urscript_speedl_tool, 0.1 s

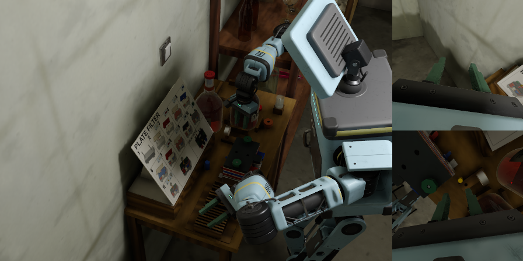R 186 1388 1433, -4 100 -8, -70 3 71, 34. L 36 1354 936, -82 38 -43, -47 0 88, 50. Base. Camera 1544, 0 71 71, 100 0 0

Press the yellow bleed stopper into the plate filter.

speedl(in_tool([-0.061, 0.017, 0.098, 0.11, 0.08, -0.69]), a=5) # right
rq_move(177) # right
speedl(in_tool([0.000, 0.000, 0.000, 0.00, 0.00, 0.00]), a=5) # left
rq_move(138) # left
set_base([0.000, 0.000, 0.00])
